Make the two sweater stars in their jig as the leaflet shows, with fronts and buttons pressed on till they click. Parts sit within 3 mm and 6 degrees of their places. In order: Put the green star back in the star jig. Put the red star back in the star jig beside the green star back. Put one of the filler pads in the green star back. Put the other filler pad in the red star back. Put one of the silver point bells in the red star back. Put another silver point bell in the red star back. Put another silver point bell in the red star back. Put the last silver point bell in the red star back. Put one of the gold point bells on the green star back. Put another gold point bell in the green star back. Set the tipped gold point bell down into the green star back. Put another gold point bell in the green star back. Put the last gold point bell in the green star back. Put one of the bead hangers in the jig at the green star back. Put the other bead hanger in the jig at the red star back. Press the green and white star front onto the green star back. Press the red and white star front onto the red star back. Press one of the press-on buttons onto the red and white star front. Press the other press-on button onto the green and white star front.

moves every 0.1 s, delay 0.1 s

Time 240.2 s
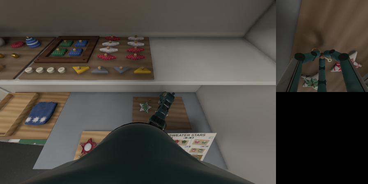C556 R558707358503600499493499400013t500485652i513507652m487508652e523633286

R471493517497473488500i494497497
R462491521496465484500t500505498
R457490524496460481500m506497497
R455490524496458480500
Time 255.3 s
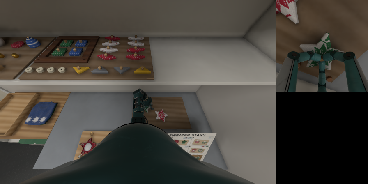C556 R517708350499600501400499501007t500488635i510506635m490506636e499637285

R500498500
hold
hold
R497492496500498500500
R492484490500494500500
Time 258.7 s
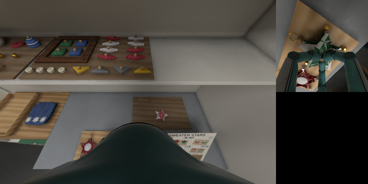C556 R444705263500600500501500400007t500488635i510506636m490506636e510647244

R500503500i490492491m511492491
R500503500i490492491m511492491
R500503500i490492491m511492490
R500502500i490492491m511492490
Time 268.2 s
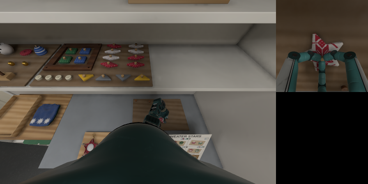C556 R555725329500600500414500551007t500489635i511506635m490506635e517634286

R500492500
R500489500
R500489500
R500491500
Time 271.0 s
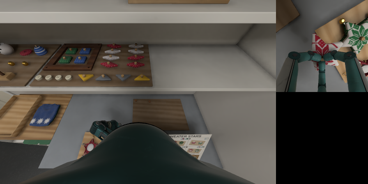C556 R440708289501600501420501440007t500489635i511506635m490506635e486646250

R441501463499481501500
R442502462499482501500
R443502463499484501500
R445503465499486501500
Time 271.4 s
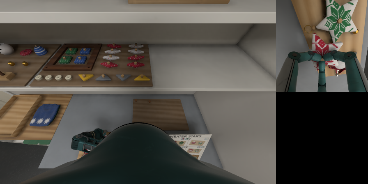C556 R418709276501600501435501424007t500489635i511506635m490506635e471643249

R453504470499488501500
R462506475499491501500
R474507482499494501500
R484507489500496501500
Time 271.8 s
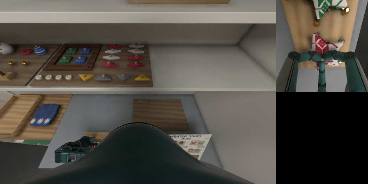C556 R402711265500600500447500415007t500489635i511506635m490506635e456636247

R493505495
R497502499500499500500
R499501500
hold
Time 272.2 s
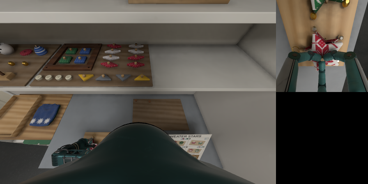C556 R399713263500600500448500414007t500489635i511506635m490506635e453634246

R500500500
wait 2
R500503500
R500507500
R500507500500501501500
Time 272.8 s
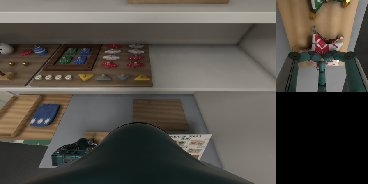C556 R399714263500600500448500414007t500489635i511506635m490506635e452634246

R500506500
R500505500
R500504500
R501503500
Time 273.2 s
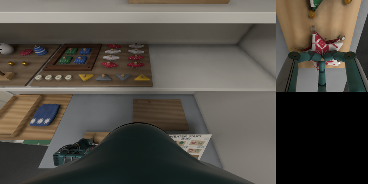C556 R399716263500600500448500415007t500489635i511506635m490506635e451633246

R500503500
R500503500
hold
R500501500
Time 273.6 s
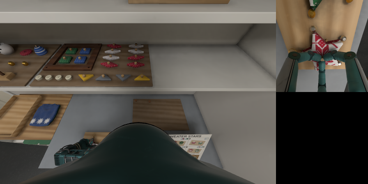C556 R399718264500600500448500415007t500489635i511506635m490506635e451633246

R500501500
hold
Ri489492491
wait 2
R500504500
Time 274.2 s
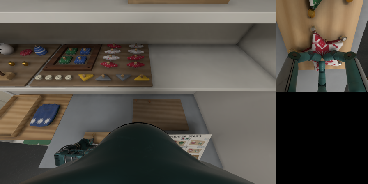C556 R399718264499600500448500415007t500489635i511506635m490506635e450633246

R500506500
R500509500
R500512500t500507496i489492492
R500513500
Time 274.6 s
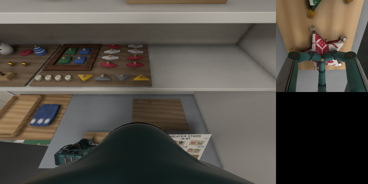C556 R398718264499600500448500415007t500489634i511507634m490506634e447632247

R500513500
hold
hold
R500506500t500506497i491495495m508495495
R500500500t500502499i497498499m503498499
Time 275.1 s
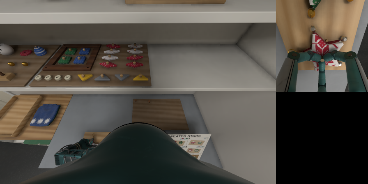C556 R398718264499600500448500415007t500489634i511507634m490506634e448632247

R500499500t500499500i500500499m500500499
Rt500498500i501501500m499501500
Rt500498500i502501500m498501500
R501498499t500497500i502501500m498501500
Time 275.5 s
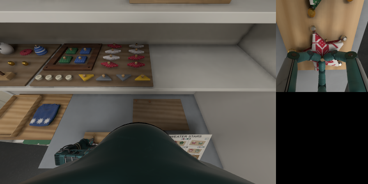C556 R400718263500600500448500415010t500487635i513507634m489506634e451633246

R501495500t500494500i505503500m494504500
R501491501t500489501i509505501m490506501
R504479506i508504502
R511468514
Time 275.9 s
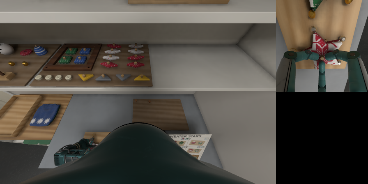C556 R400713264500600500448500415030t500476635i520512635m480511635e454635246

R523467528t500497501m497502501
R535472541
R541480549
R543486552500499500500
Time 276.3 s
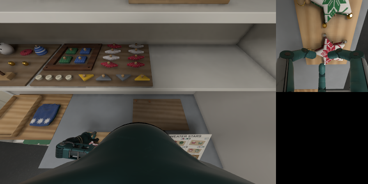C556 R410702277499600500448499415035t500474636i522513636m478513636e468642251

R544491553
R544493553
R544495553
R544497553
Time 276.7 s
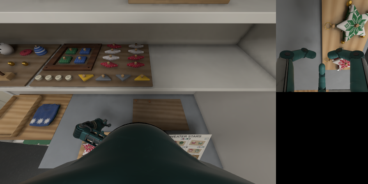C556 R431697302499600499448499414035t500474636i522513636m477513636e480645255

R544499554501499499500
R543499554
R544500554
R544500554
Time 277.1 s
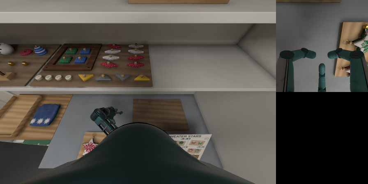C556 R448697322499600499449499414035t500474636i522513636m477513636e484645260

R544500554
R544500554501499499500
R544501554
R543501554
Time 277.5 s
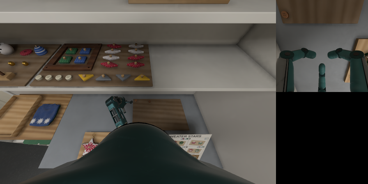C556 R469697347500600499450499413035t500474636i522513636m477513636e486642272

R543501553
R541501551
R535501544
R529502537
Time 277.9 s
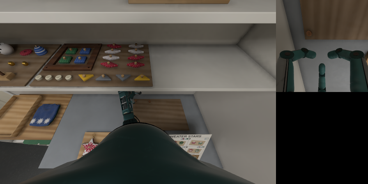C556 R485698366500600499450499413035t500474636i522513636m477513636e490634289

R521503526
R513502517
R507501509
R503501504
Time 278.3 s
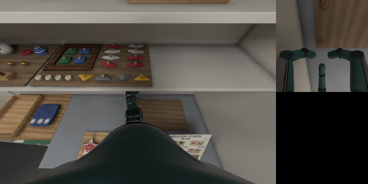C556 R493699376500600499450500413035t500474636i522513636m477513636e492629297

R501501501
hold
hold
hold
R500502500
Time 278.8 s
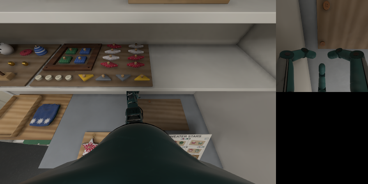C556 R493699377500600500450500413035t500474636i522513636m477513636e492629297

R500508500e500508499
R500515500e500518499
R500523500e500523499
R500527500e500522500
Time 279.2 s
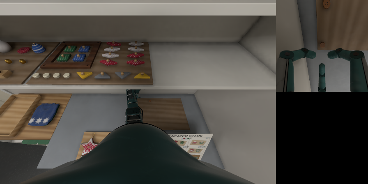C556 R494699377500600500450500413035t500474636i522513636m477513636e492629297

R500527500e500521501
R500523500e500521500
R500521500e500522500
R500521500e500522499
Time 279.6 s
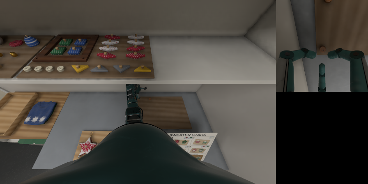C556 R493701377500600500450500413035t500474636i522513636m477513636e492627298

R500519500e500523499
R500512500e500520498
hold
hold
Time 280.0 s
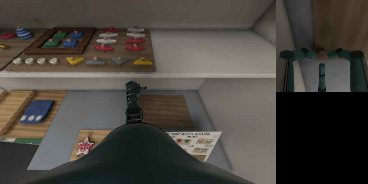C556 R493699377500600500450500413035t500474636i522513636m477513636e492629297

R500500500500499500500
hold
hold
R499507499
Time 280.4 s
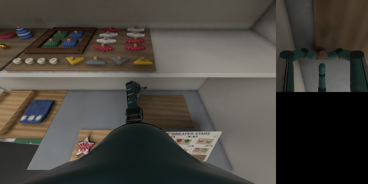C556 R494699377500600500451500413035t500474636i522513636m477513636e492629297

R499514497
R499515497
R500512499
R500508500
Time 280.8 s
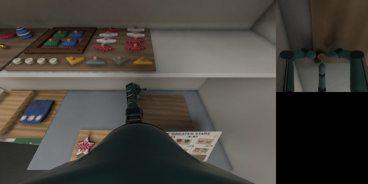C556 R493705376500600500451500413035t500474636i522513636m477513636e492628298

R500505500
R500503501
hold
hold
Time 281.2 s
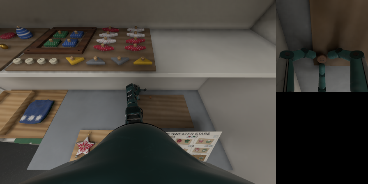C556 R493706376500600500451500413035t500474636i522513636m477513636e492628299

hold
Rt500506500i496498500m504498500
hold
Rt500506500i496498500m504498500
Rt500504500i496498500m504498500
Ri496498500m504498500
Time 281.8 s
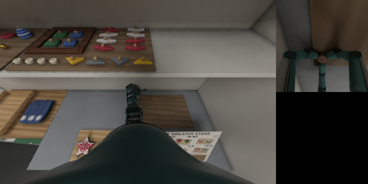C556 R493706376500600500451500413024t500480637i518510636m482511636e492628299

Rt500498500i499500500m501500500
Rt500500498i497498498m503498498
Rt500504497i494497496m506496496
Rt500506496i492495494m508495494
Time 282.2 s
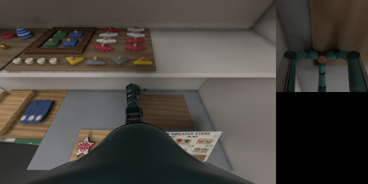C556 R493706376500600500451500413022t500480636i516509636m483510636e492628299

Rt500505497i493496495m507496495
R500498500
R500495500
R500493500
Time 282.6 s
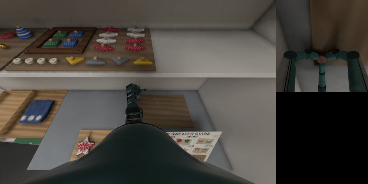C556 R493706376500600500451500413021t500481635i516509635m484509635e492628298

R500490500
R500489500
R500491500
R500495499
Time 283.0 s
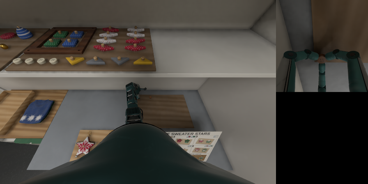C556 R493701376500600500451500413021t500481635i516509635m484509635e492629297

hold
hold
hold
R498491497500498500500
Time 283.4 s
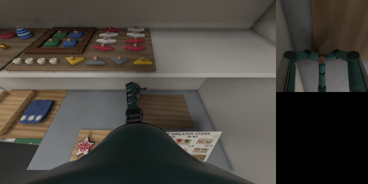C556 R493701376500600500451500413021t500481635i516509635m484509635e492629296

R494482492500496500500
R482476479500492500500
R471474465500489500500
R462478454500485500500
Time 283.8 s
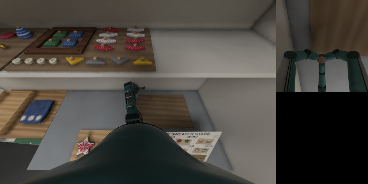C556 R486691367500600501460501408021t500481635i516509635m484509635e490636286

R458485448499483500500
R456490446499481500500
R456493446499480500500
R455496446499480500500
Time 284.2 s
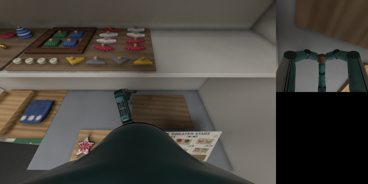C556 R468686346501600501486501401021t500481635i516509635m484509635e489644268

R455498445498479501500
R455499445499478501500
R455499445499478500500
R455500445499478500500
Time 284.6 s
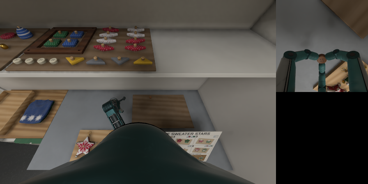C556 R446685319501600501522501402021t500481635i516509635m484509635e490646255

R455501446499478501500
R455502446499478501500
R455502446499479501500
R455502445499480500500
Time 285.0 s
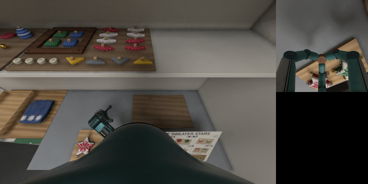C556 R427685296500600501551501414021t500481635i516509635m484509635e491647249

R455503445499481500500
R455504446498482501500
R457504449498483501500
R462505455499486500500
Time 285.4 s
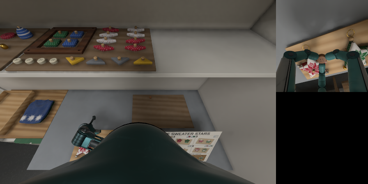C556 R409686274501600501571500430021t500481635i516509635m484509635e485646248

R468506463499490501500
R477507473499493501500
R485507482499495501500
R492505490
